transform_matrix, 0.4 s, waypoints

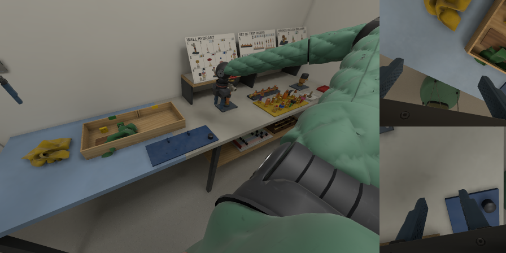R 557 -693 932, 0 0 -100, -97 25 0, 47. L 857 158 1147, 0 0 -100, 0 -100 0, 110. Head -42 41. Camera 124 -60 1410, 56 -50 -66, -67 -74 0
right matrix: -0.255 -0.967 0.000 0.557 -0.967 0.255 -0.001 -0.693 0.001 -0.001 -1.000 0.932; gripper: 0.047
left matrix: 1.000 0.000 -0.002 0.857 0.000 -1.000 0.002 0.158 -0.002 -0.002 -1.000 1.147; gripper: 0.110
head: -0.734 0.714

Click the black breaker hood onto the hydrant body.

right matrix: -0.256 -0.967 -0.001 0.486 -0.967 0.256 0.000 -0.561 0.000 0.001 -1.000 0.859
left matrix: 1.000 0.000 -0.001 0.857 0.000 -1.000 0.003 0.158 -0.001 -0.003 -1.000 1.147
